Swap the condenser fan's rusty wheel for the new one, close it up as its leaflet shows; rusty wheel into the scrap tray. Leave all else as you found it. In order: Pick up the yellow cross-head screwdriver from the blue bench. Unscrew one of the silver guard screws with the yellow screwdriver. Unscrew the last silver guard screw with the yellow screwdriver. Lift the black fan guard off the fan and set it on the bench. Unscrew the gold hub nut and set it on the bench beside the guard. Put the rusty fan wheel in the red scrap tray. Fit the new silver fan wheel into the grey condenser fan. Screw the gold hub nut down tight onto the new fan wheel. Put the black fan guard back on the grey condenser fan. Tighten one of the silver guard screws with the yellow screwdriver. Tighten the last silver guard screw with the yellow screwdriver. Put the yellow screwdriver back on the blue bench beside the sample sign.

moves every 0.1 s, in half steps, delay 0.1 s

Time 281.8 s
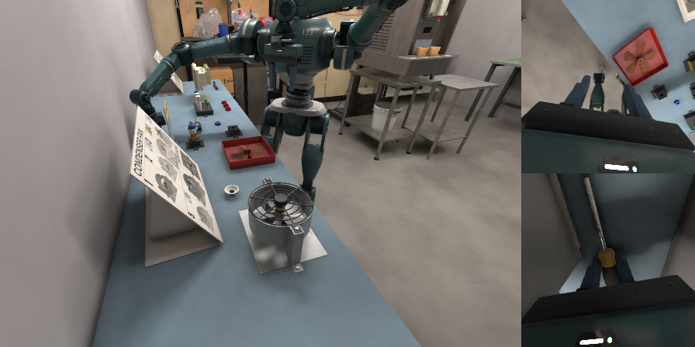C533 R378621506512599512410516459026e406534557 L514547457500600500416500555062e588481458

hold
hold
hold
hold
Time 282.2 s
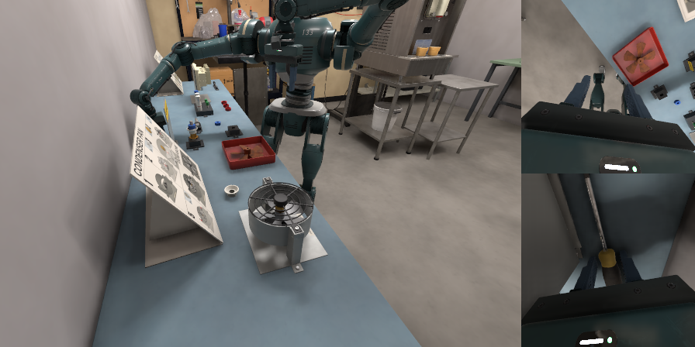C533 R379621506512599511410516459042e406534557 L514547457500600500416500555062e588481458

hold
R496486500
R496456498
R500418498
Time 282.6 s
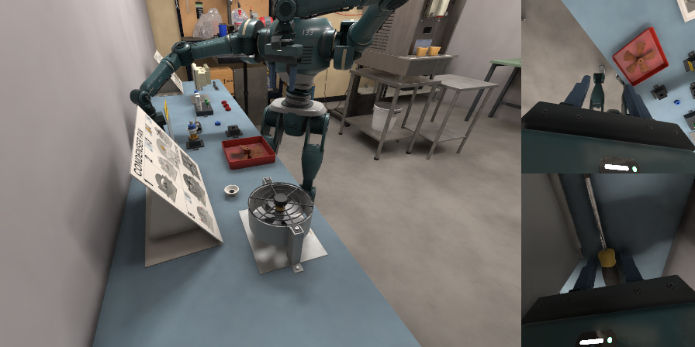C533 R379621506512599512410516459042e406534558 L514548457500600500416500555062e588482458

R502388500
R500370500
R500366500
R500368500
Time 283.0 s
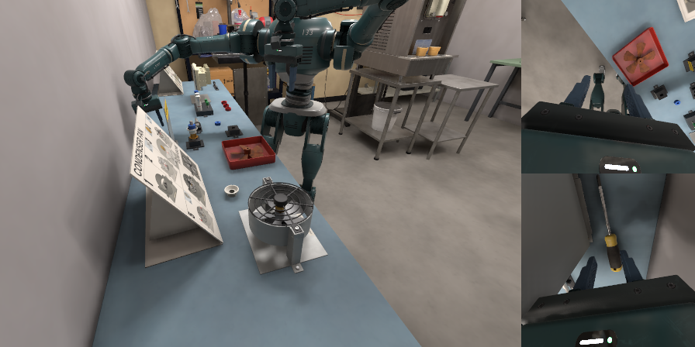C533 R379599505512599511410515459042e405526564 L514547457500600500416500555062e588481458

R500364500
R510374504502500500510
R528384507e502466514
R544412513
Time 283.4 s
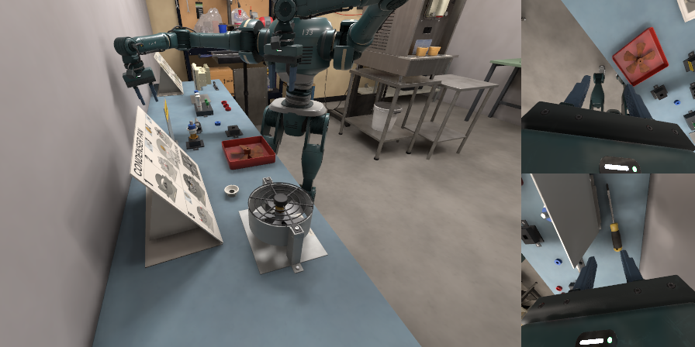C533 R379572506511599511410515459048e405520567 L514548457500600500416500555062e588481458

R552444517
R544474513
R524490507
R506498502
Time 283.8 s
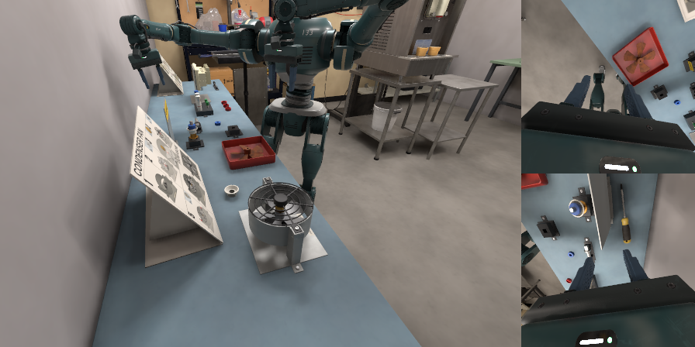C533 R388558509511599512410515459052e405516573 L514548457500600500416500555062e588482458

hold
hold
hold
hold
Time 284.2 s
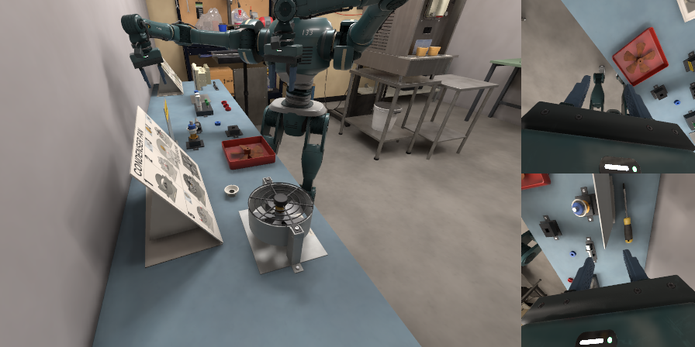C533 R389558509511599512410515459052e405516573 L514548457500600500416500555062e588482458

hold
hold
hold
hold
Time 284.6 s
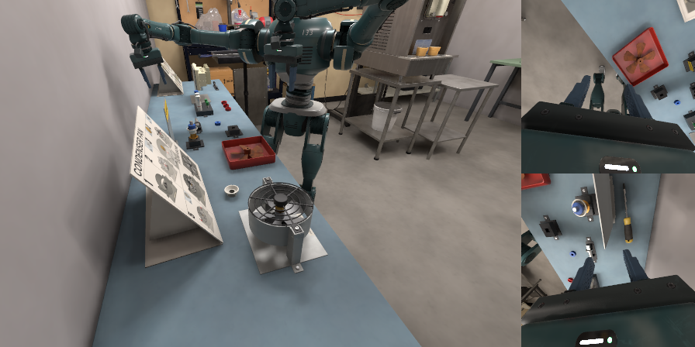C533 R389558509511599512410515459052e405516573 L514548457500600500416500555062e588482458

hold
hold
hold
hold
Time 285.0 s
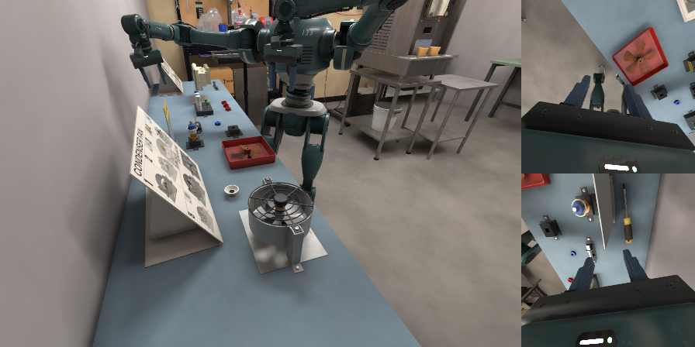C533 R389558509511599512410515459052e405516573 L514548457500600500416500555062e588482458

done
